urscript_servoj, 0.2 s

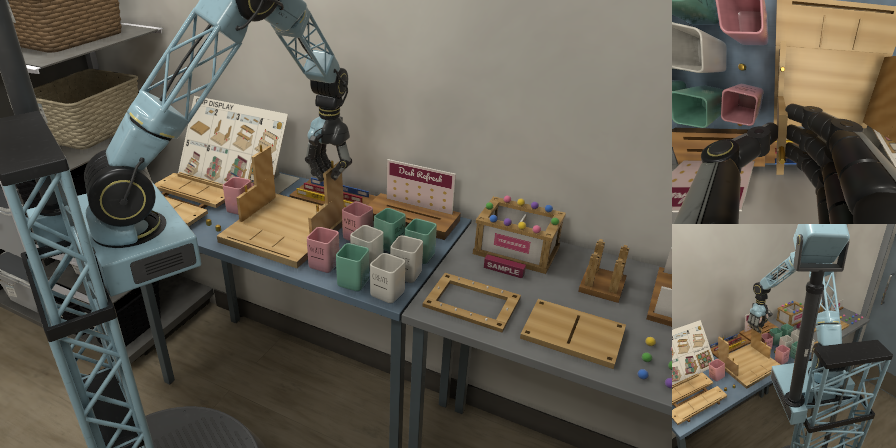R joints 8 37 29 106 -22 43 -86, 678 164 207, -2 4 -100, -47 88 4, 4, tips 0 -18 175, 30 10 177, 0 10 177, -30 9 177. Torso joints 597. Base. Camera -137 -1249 1020, 43 74 -52, 85 -52 -3
servoj([0.1466, 0.6483, 0.5094, 1.8529, -0.3807, 0.7540, -1.4965])
rq_move(248)
set_thumb([0.000, -0.018, 0.175])
set_index([0.030, 0.010, 0.177])
set_middle([0.000, 0.010, 0.177])
set_ring([-0.030, 0.009, 0.177])
set_torso([0.597])
set_base([0.000, 0.000, 0.0000])

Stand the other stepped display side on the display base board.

servoj([0.1491, 0.6495, 0.5090, 1.8579, -0.3813, 0.7474, -1.4973])
rq_move(255)
set_thumb([0.000, 0.002, 0.167])
set_index([0.030, -0.004, 0.171])
set_middle([0.000, -0.002, 0.172])
set_ring([-0.030, -0.004, 0.171])
set_base([0.000, 0.000, -0.0002])
